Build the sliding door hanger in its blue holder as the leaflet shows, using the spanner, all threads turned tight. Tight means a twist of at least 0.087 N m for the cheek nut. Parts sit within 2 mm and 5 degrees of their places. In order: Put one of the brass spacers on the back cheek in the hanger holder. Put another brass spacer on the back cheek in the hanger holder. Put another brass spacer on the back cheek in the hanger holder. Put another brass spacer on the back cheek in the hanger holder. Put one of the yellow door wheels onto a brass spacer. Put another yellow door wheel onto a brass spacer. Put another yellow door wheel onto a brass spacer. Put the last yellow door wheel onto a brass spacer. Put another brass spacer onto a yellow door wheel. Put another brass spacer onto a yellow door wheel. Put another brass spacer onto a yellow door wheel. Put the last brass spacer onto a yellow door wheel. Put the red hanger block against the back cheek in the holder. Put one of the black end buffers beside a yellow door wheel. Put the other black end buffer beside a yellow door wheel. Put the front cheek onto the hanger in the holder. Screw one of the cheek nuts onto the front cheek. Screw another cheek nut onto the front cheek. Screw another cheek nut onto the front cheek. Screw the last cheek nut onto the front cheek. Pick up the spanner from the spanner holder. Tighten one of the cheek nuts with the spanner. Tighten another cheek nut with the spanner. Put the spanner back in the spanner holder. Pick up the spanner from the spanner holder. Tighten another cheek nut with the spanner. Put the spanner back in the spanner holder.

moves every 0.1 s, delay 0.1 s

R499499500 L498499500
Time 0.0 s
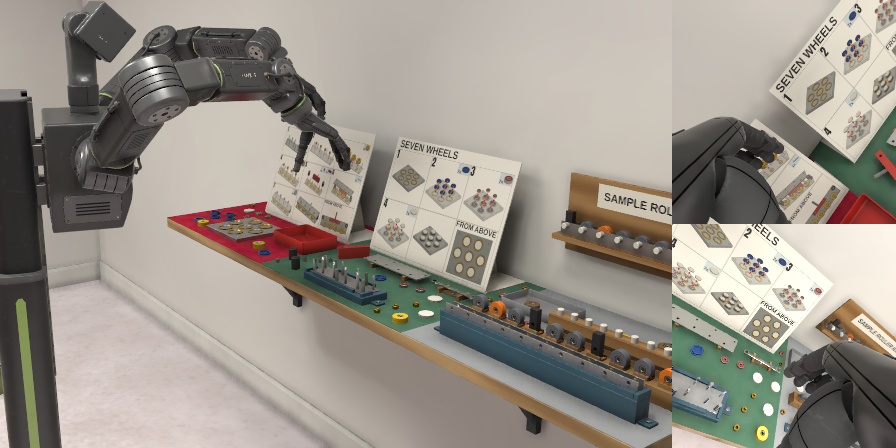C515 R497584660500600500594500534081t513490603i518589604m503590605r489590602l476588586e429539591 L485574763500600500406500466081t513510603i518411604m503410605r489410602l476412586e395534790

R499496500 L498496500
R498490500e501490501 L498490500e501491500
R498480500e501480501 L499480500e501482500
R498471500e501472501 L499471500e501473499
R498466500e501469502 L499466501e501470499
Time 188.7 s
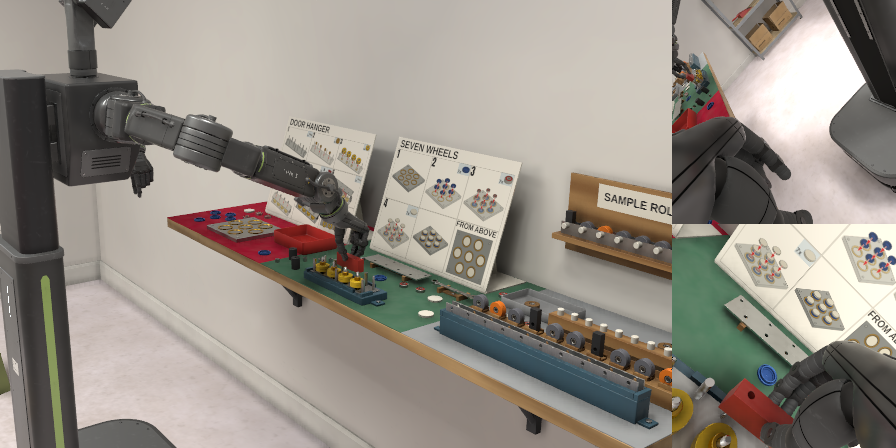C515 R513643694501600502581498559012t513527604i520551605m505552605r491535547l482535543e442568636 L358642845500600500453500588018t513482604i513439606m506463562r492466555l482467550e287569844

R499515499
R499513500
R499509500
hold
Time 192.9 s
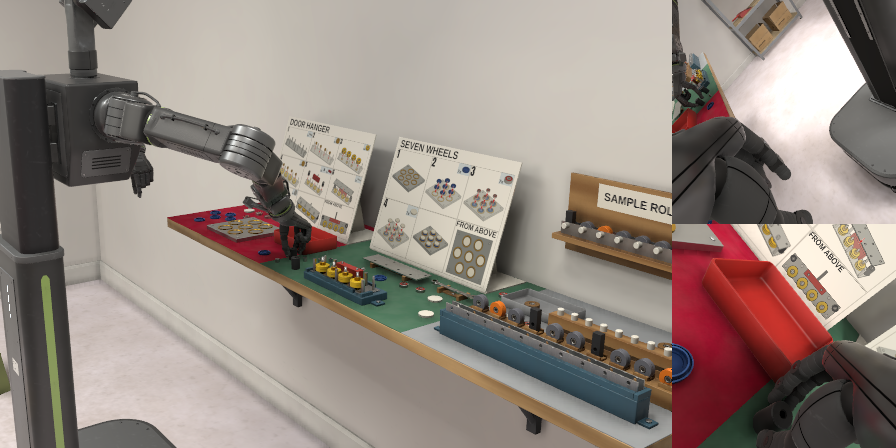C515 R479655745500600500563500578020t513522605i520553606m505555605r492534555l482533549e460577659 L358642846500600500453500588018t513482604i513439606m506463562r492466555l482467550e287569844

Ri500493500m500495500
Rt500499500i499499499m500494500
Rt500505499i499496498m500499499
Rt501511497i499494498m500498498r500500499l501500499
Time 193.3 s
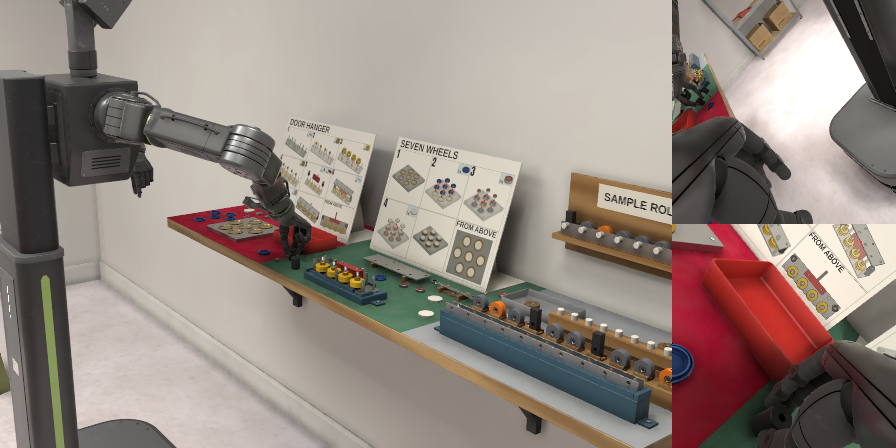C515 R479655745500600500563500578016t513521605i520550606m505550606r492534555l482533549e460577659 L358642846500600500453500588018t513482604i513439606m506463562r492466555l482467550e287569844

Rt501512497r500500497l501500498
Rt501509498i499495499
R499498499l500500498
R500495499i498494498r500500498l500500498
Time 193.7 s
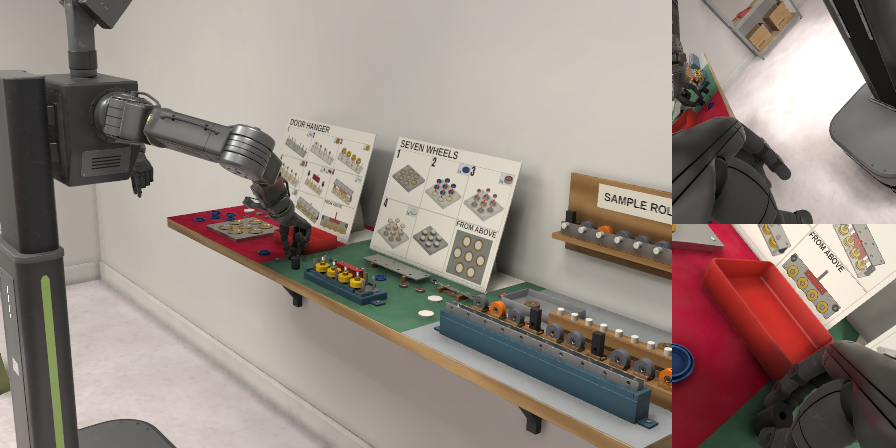C515 R479655745500600500563500578015t512523605i521550606m506552605r492534553l482533548e460577659 L358642846500600500453500588018t513482604i513439606m506463562r492466555l482467550e287569844

R500491498r500500498
R503486493501504500500r500500498l500500498
R507482487500509500500r500501498
R514480477500515500500t502509498m499497499l500501499
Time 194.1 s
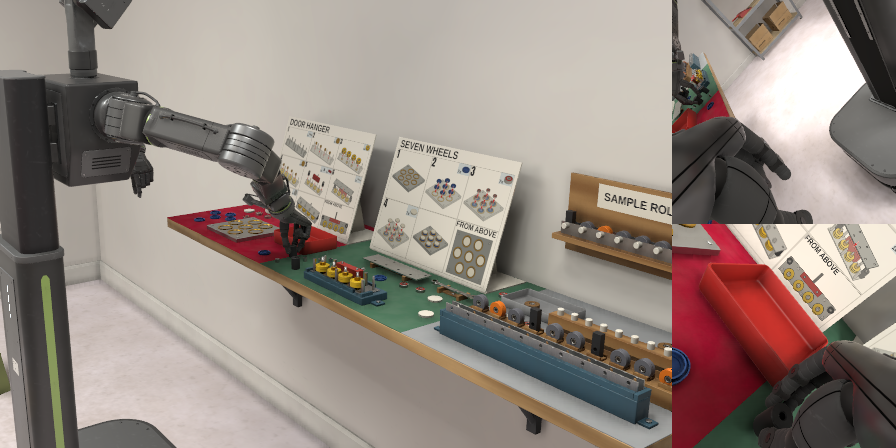C515 R479653744500600500564500577015t512523605i520550606m506552605r492534551l482533545e459576658 L358642846500600500453500588018t513482604i513439606m506463562r492466555l482467550e287569844

R520480469500521500500r500501498l500501499
R526479459500528500500
R531478452500533500500t501510498i499493498m500497499
R534477447500536500500t501511498m500496499r500501499l500501499
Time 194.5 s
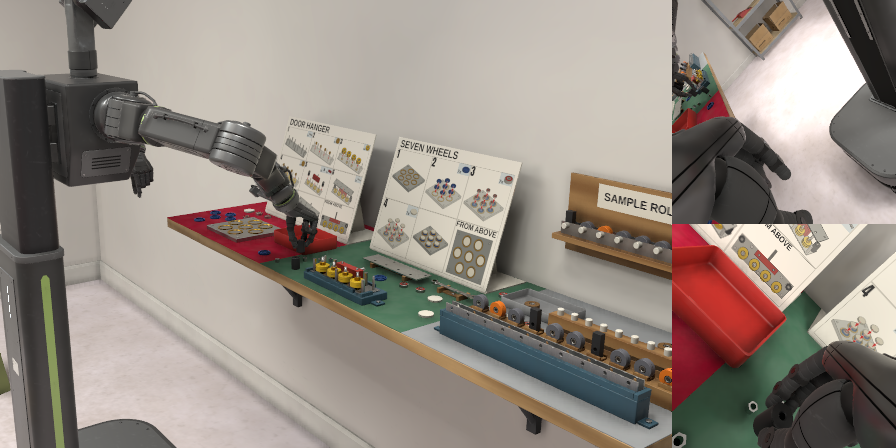C515 R485647735499600500580500561015t513523605i520550606m505551605r492535549l482534544e456574652 L358642846500600500453500588018t513482604i513439606m506463562r492466555l482467550e287569844

R535477445500537499500t501511497
R533481448499535499500r500501499
R528486454499531500500
R521494467499523500500
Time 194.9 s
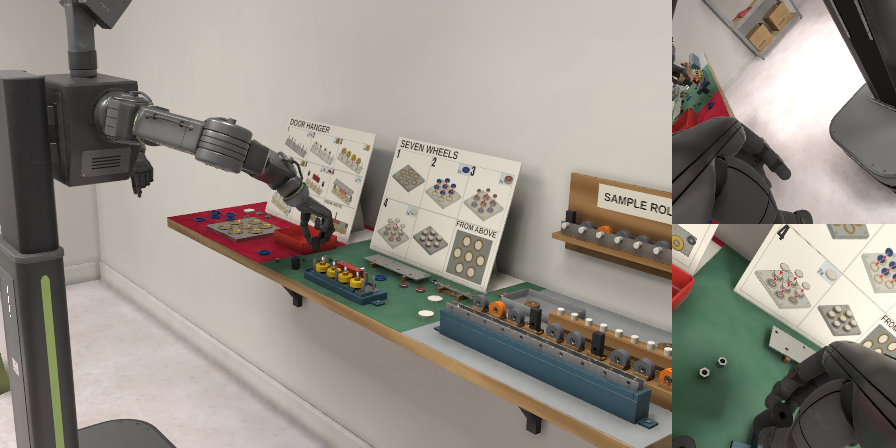C515 R495640719500600501596500527014t512524605i521550606m505551606r492536548l482535543e450571644 L358642845500600500453500588018t513482604i513439606m506463562r492466555l482467550e287569844

R513502479499515500500
R507505489
hold
hold
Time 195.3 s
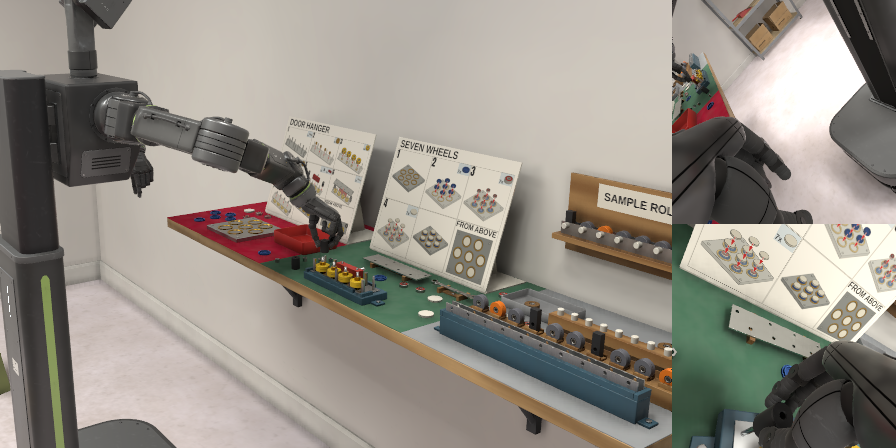C515 R499640712500600500599500511014t512524605i521550606m505551606r492536548l482535543e449571643 L358642846500600500453500588018t513482604i513439606m506463562r492466555l482467550e287569844

hold
R499500499
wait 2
R499501500501500500500
R500502500
R500504500
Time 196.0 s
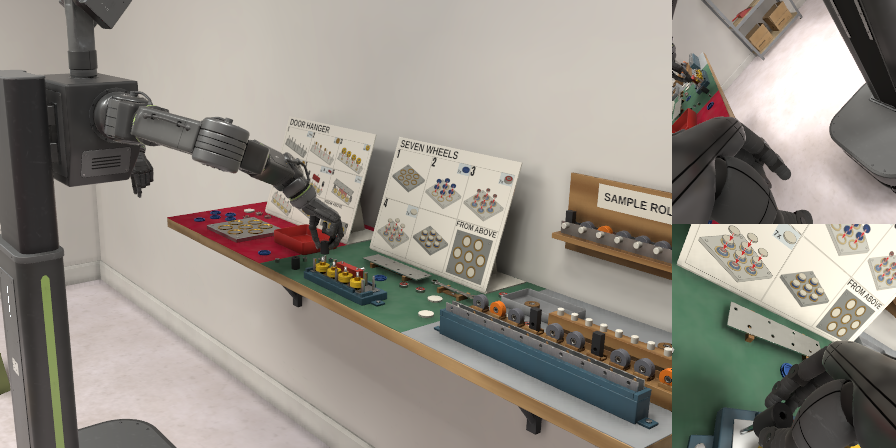C515 R499641712500600500599500511014t512524605i521550606m505551606r492536548l482535543e449571643 L358642846500600500453500588018t513482604i513439606m506463562r492466555l482467550e287569844

R500506500
R499510500
R499514499
R499516499
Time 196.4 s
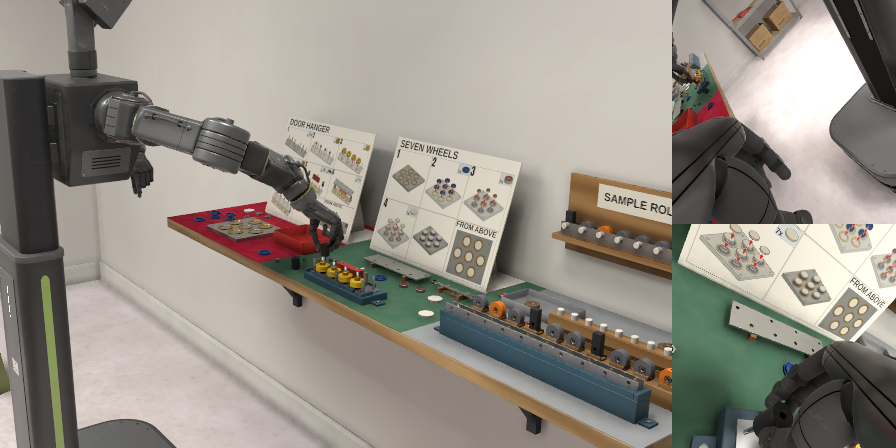C515 R500643712500600500599500510014t512524605i521550606m505551606r492536548l482535543e449571643 L358642846500600500453500588018t513482604i513439606m506463562r492466555l482467550e287569844

R499517499
R499515499t502510498i498492497m500496498e505502506
R499514499e505500506
hold
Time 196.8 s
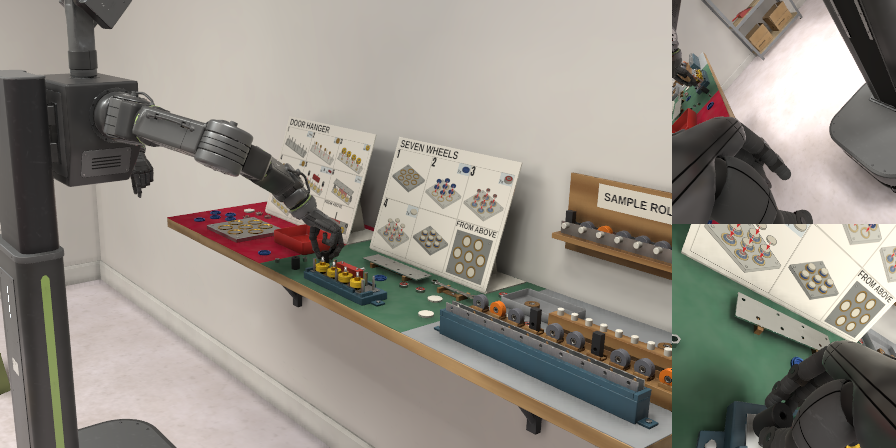C515 R500648712500600500599500511014t512524605i521549606m505551606r492536548l482535543e450572645 L358642846500600500453500588018t513482604i513439606m506463562r492466555l482467550e287569844

hold
hold
hold
hold
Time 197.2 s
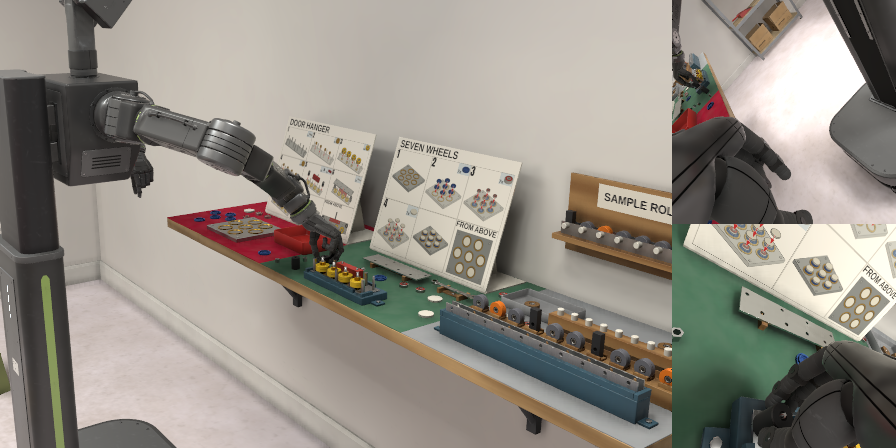C515 R500650712500600500599500510014t513523605i521549606m505551605r492536548l482535543e451572646 L358642846500600500453500588018t513482604i513439606m506463562r492466555l482467550e287569844

Rt501508498i498494498m500497499
Rt500503500i499498500m500499500
R499499499t500499500i500501500m500501500
R499498499t500499500m500501500
R499494500t500498499i500501499m500502499
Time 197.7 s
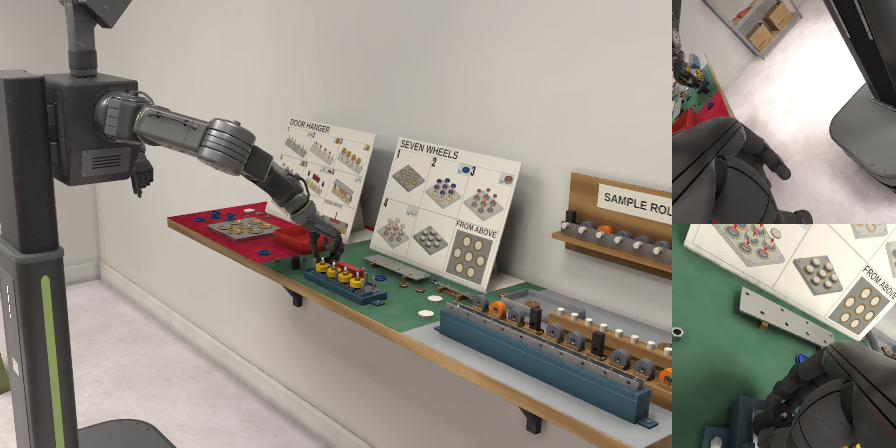C515 R500650712500600500599500510017t512522605i521551607m505552606r492536548l482535543e451572646 L358642846500600500453500588018t513482604i513439606m506463562r492466555l482467550e287569844

R499488500500499500500t500497500i500502500m500502500
R496478502500496500500t500495500i500507500m500505500r500499501l500499501
R491470506500492500500t500491500i499514499m500510500r500498503
R482467513500483500500t500493500i499511499m500510500r500499502l500499502
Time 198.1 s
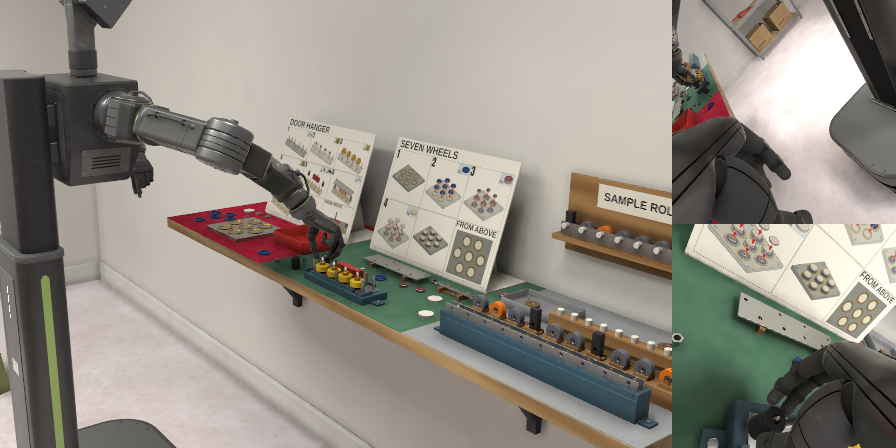C515 R499646712500600500599500512025t512518605i521556606m505556605r492536548l482535544e450571645 L359642846500600500453500588018t513482604i513439606m506463562r492466555l482467550e287569844

R473472520500473500500t500497500r500499505l501499505
R466489525500463500500
R463508527500457500500r500499504l500500503
R465524525500457500500
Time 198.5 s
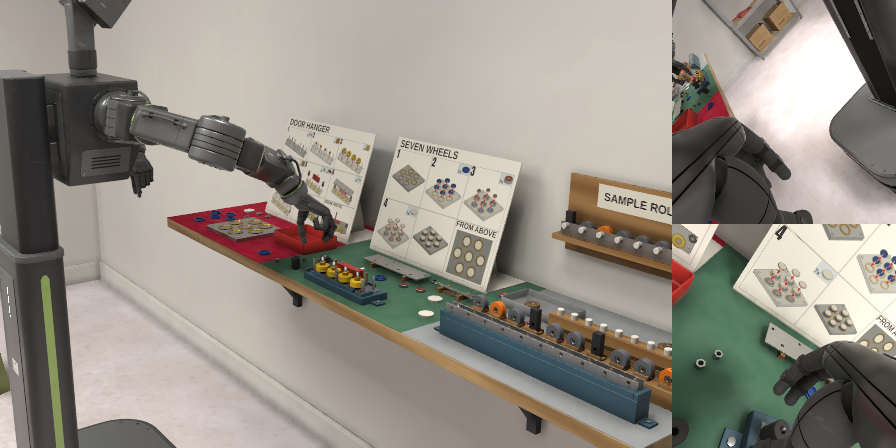C515 R492639718500600500592500539038t512514605i520565605m505565605r492534553l482533548e448570641 L358642846500600500453500588018t513482604i513439606m506463562r492466555l482467550e287569844

R470531521501461500500r500500502l500500501
R477530515501469500500l501499501
R483524511501477500500
R489515507501485500500
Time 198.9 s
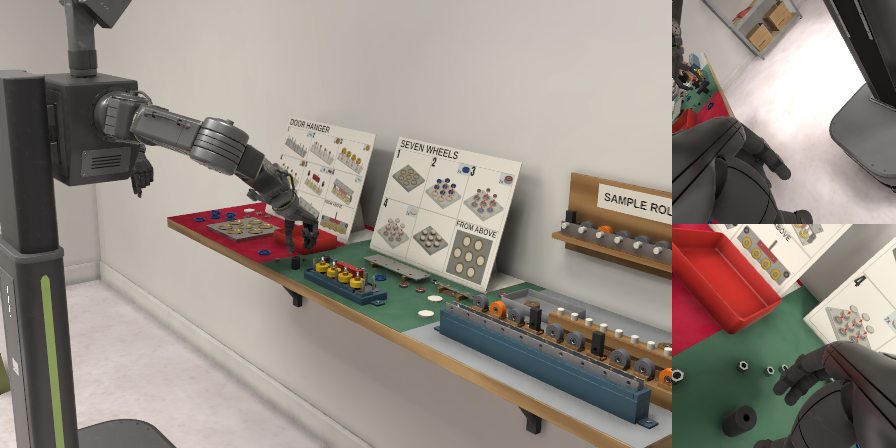C515 R483647725500600500570500572038t512514605i520565605m505565605r492534555l482533550e448571642 L359642846500600500453500588018t513482604i513439606m506463562r492466555l482467550e287569844

hold
R497503501
hold
R499500499500500500500
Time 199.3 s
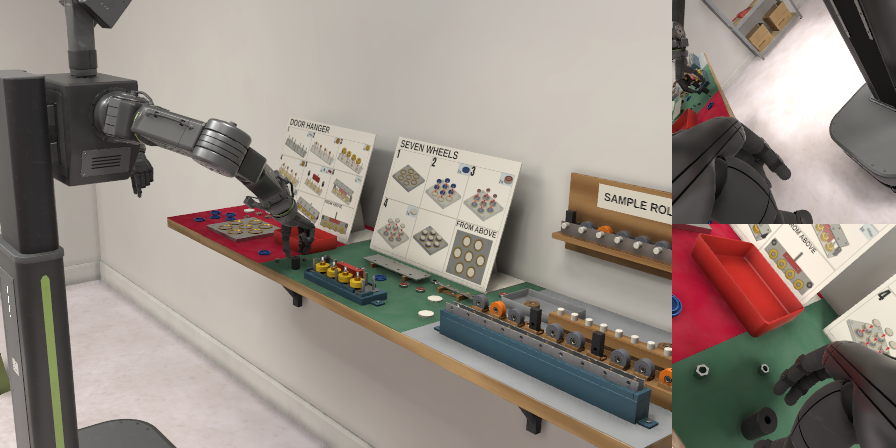C515 R481650726500600500563500578038t512514605i520565605m505565605r492534556l483533550e449572643 L358642846500600500453500588018t513482604i513439606m506463562r492466555l482467550e287569844

R499500499
hold
R499501500t500504500i500497500m500497500
R499507500t500506500i500495500m500495500
R499513500t500506500i500495500m500495500
R499515500t500506500i500495500m500495500
R500512499t500505500i500495500m500495500
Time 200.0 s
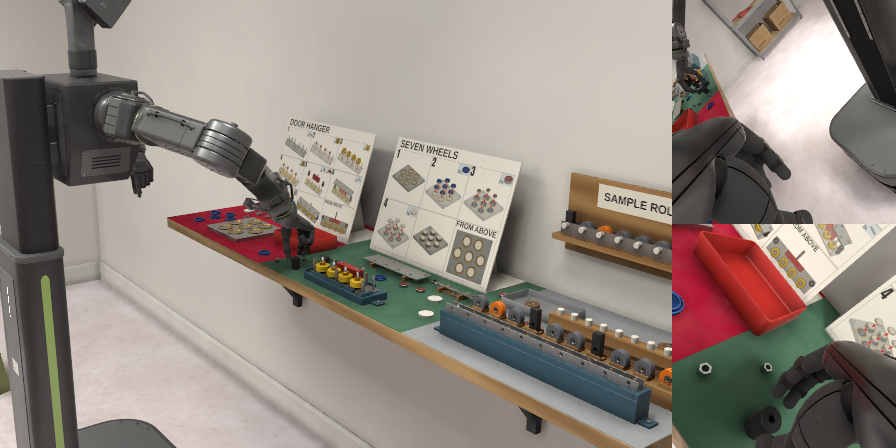C515 R481652727500600500563500578029t512519605i520561605m505561605r492534556l483533550e450573644 L358642846500600500453500588018t513482604i513439606m506463562r492466555l482467550e287569844

R500507499t500505500i500495500m500495500
Rt500505500i500495500m500495500
Rt500506500i500495500m500495500
Rt500502500i500495500m500495500
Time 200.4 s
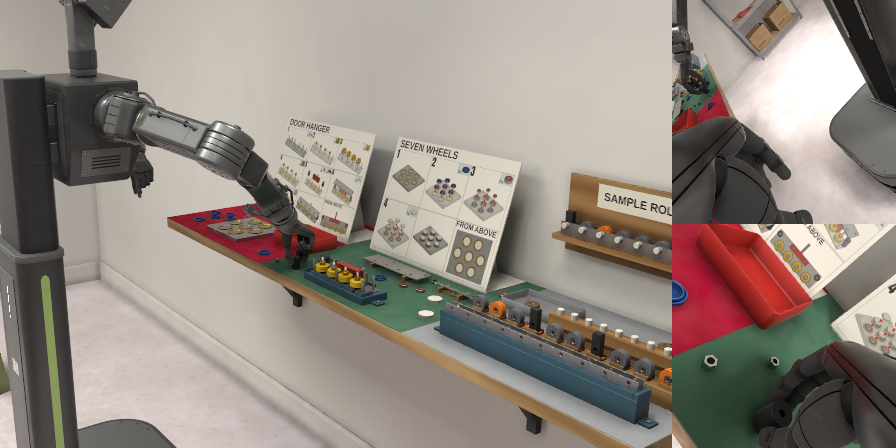C515 R481655726500600500563500578018t513524605i520555605m505555606r492534556l483533550e450574645 L358642846500600500453500588018t513482604i513439606m506463562r492466555l482467550e287569844

Rt500505498i500498499m500498499
Rt501510497i499497499m500497498r500500498l500500499
Rt501512497l500500498
Rt501511497i499495499m500496498r500500497
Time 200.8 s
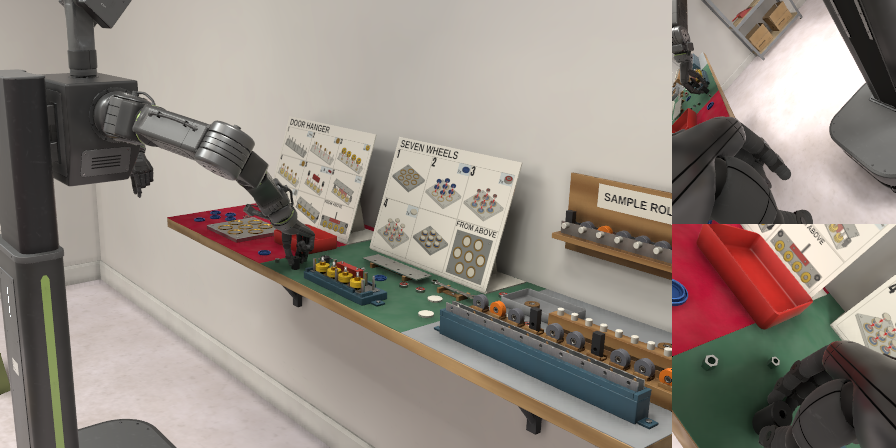C515 R481655726500600500563500578015t512525605i520553605m505553605r492534555l483533550e451574645 L358642846500600500453500588018t513482604i513439606m506463562r492466555l482467550e287569844

Rm500495498l501500498
Rr500500498l501500498
Rr500500498
R499496500r500500498l500500498
R500491499
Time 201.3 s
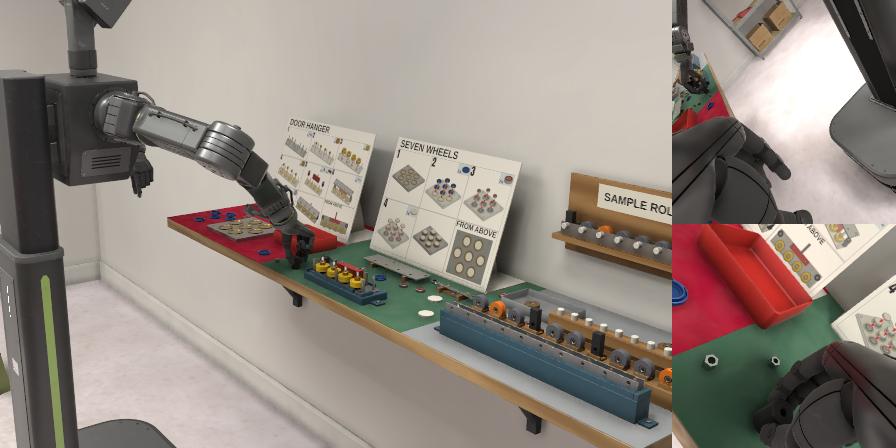C515 R481655726500600500563500578015t513526605i520554606m505553605r492534552l483533546e451574645 L358642846500600500453500588018t513482604i513439606m506463562r492466555l482467550e287569844

R501484498r500500498l500500498
R502478496
R508473490500499500500
R515472482500497500500i499494498r499501498l500501499
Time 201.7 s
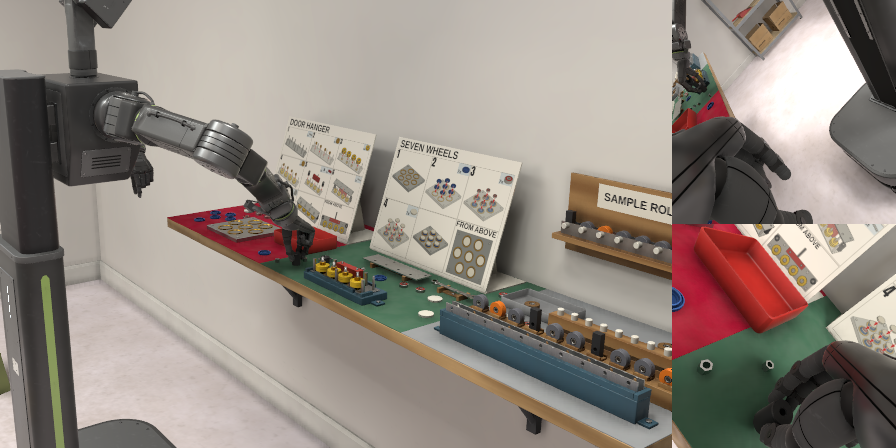C515 R481652726500600500563500578015t513526605i520554606m505553605r492533549l483533544e449573644 L358642846500600500453500588018t513482604i513439606m506463562r492466555l482467550e287569844

R524473473500496500500
R531475465500494500500
R538475457500494500500
R542476452500493500500
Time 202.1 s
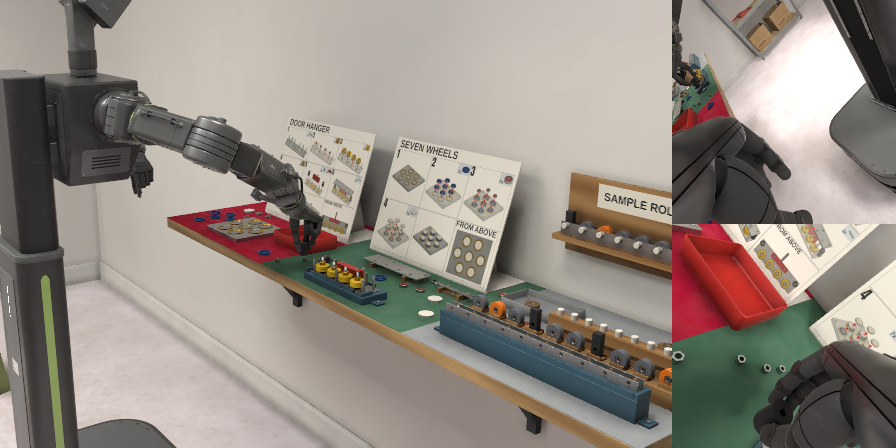C515 R487644719500600500560500580014t513526605i520553605m505553605r491534548l482534543e445570639 L358642846500600500453500588018t513482604i513439606m506463562r492466555l482467550e287569844

R545477449501492500500
R547481448501492500500
R547489447501492500500
R548498447500492499500
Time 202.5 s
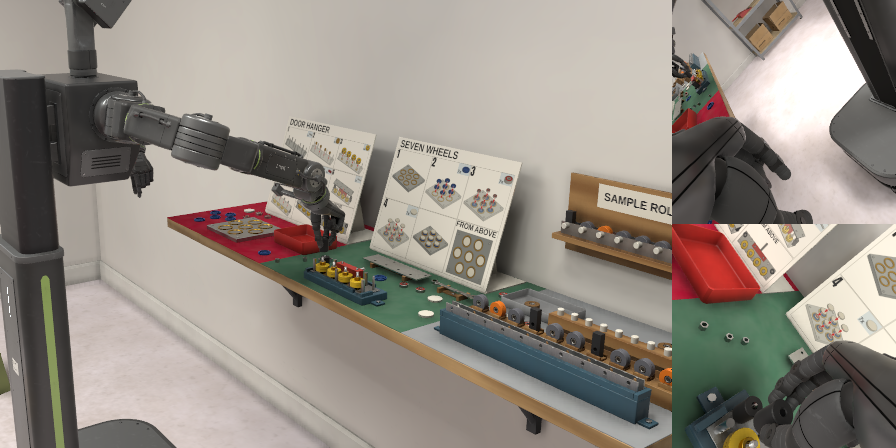C515 R500637704499600500554501584014t513526605i520553605m505553605r491534548l482534543e440568635 L358642845500600500453500588018t513482604i513439606m506463562r492466555l482467550e287569844

R547505447500492499500
R546509449500492499500
R541509454500493499500
R536508460500494499500
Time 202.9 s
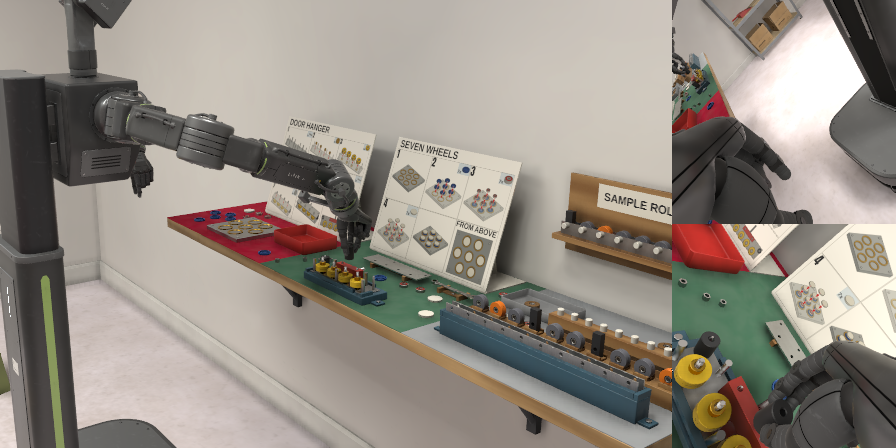C515 R515638688499600500547501588014t513526605i520553605m505553605r491534548l482534543e443568637 L359642845500600500453500588018t513482604i513439606m506463562r492466555l482467550e287569844

R528507468500495499500e520505520
R521505475
R513502484
R506501491499499499500
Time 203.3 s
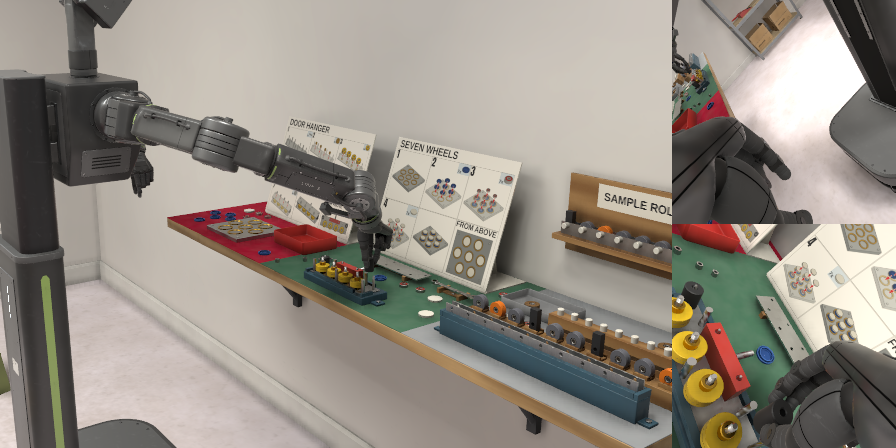C515 R524640677499600501541500591014t513526605i520553605m505553605r491534548l482534543e449570643 L359642845500600500453500588018t513482604i513439606m506463562r492466555l482467550e287569844

R502500497
hold
hold
hold
R499501499501500501500
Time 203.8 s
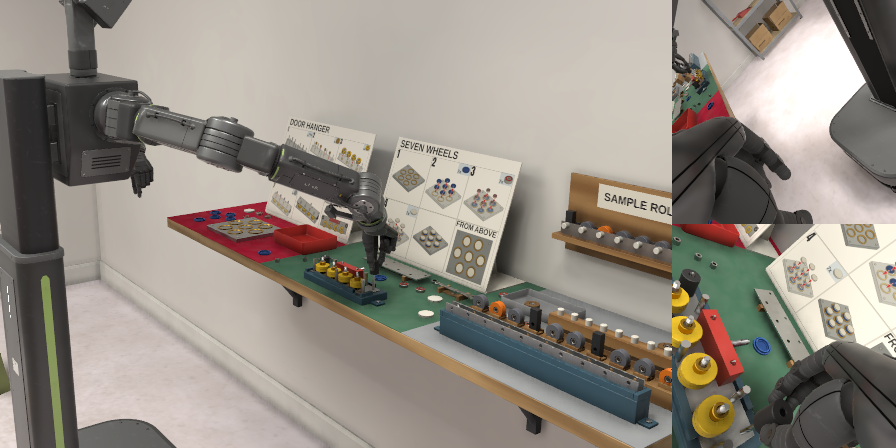C515 R526641675500600500541500591014t513526605i520553605m505553605r491534548l482534543e451571645 L359642845500600500453500588018t513482604i513439606m506463562r492466555l482467550e287569844

R499502499
R499504498
R499506499501500501500
R499510499
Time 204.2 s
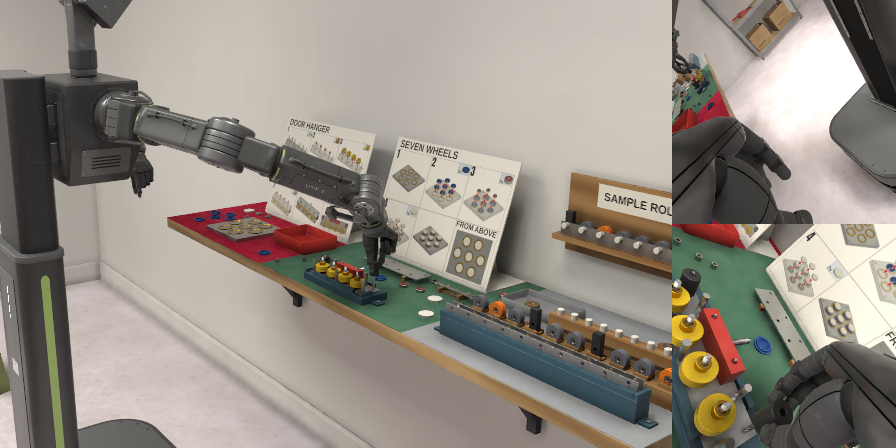C515 R526642675499600501541500591014t513526605i520553605m505553605r491534548l482534543e451571646 L359642845500600500453500588018t513482604i513439606m506463562r492466555l482467550e287569844

R499514500
R499516500
R499517500
R499515500
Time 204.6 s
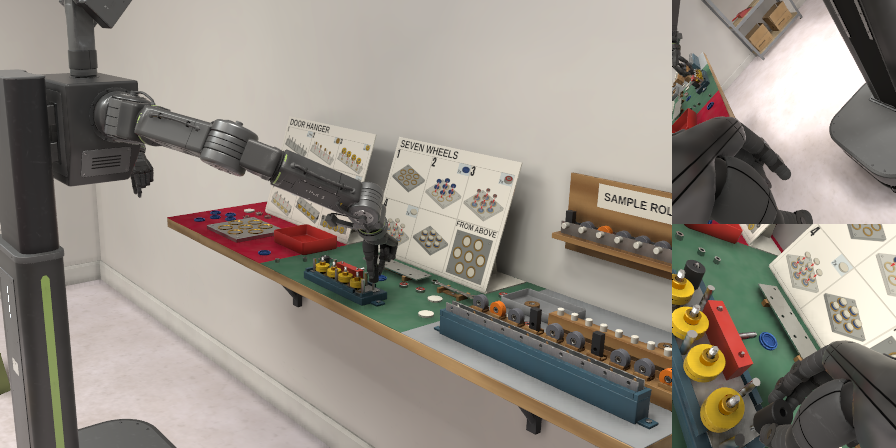C515 R526646675498600501541499591014t513526605i520553605m505553605r491534548l482534543e452573647 L359642845500600500453500588018t513482604i513439606m506463562r492466555l482467550e287569844

R499513500
R499509499
hold
hold
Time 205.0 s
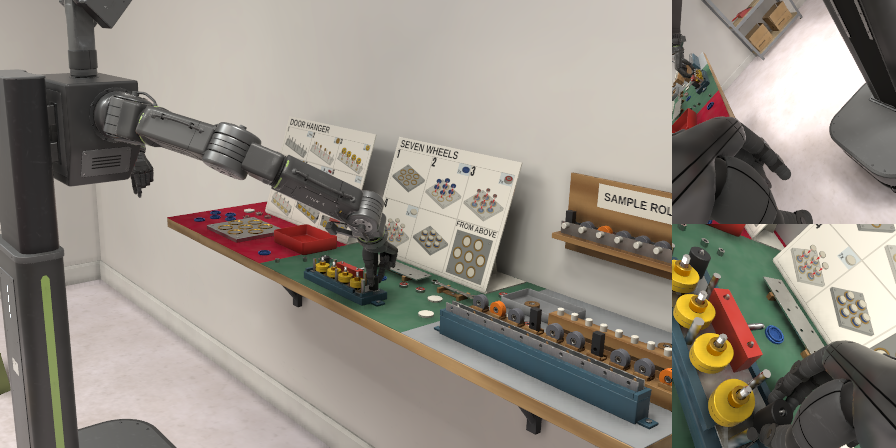C515 R526650675498600501541499591014t513526605i520553605m505553605r491534548l482534543e453574649 L359642845500600500453500588018t513482604i513439606m506463562r492466555l482467550e287569844

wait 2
R499499500t501505499i500497499m500498499
Rt500499500i500499500m500499500
R499498500i500501500m500501500
Rt500499500i500502500m500502500
R499494500t500499500i500503500m500503500
